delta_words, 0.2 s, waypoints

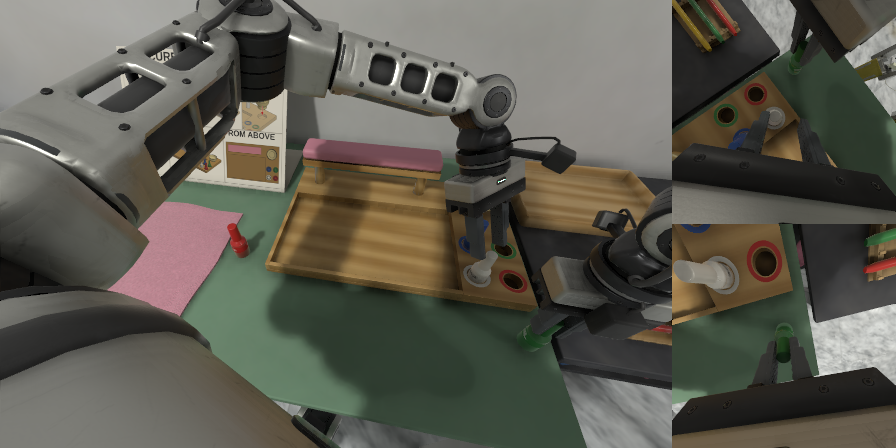R 297 373 147, 0 100 0, 98 0 -21, 17. L 240 335 262, 26 87 -42, -86 1 -51, 40. Base. Head 31 48. Camera 1233, 0 74 67, 100 0 0

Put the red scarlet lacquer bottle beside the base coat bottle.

R right 4 up 31 away 26 tipaway 0 close 17 L left 44 up 19 away 7 tipaway 1 ccw 4 tipleft 1 B500500500
